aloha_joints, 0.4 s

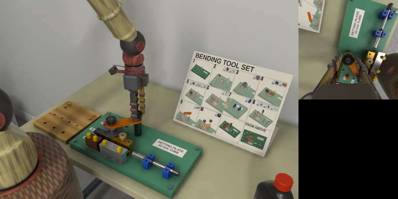R joints -4 5 39 103 1 32 60, 496 34 135, 0 0 -100, -84 -55 0, 40. Torso joints 274. Base. Camera -3 -655 754, 53 65 -55, 76 -65 -3
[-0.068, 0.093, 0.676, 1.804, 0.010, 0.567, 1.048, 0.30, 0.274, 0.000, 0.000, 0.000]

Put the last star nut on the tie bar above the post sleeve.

[-0.068, 0.095, 0.674, 1.805, 0.008, 0.563, 1.957, 0.01, 0.274, 0.000, 0.000, 0.000]
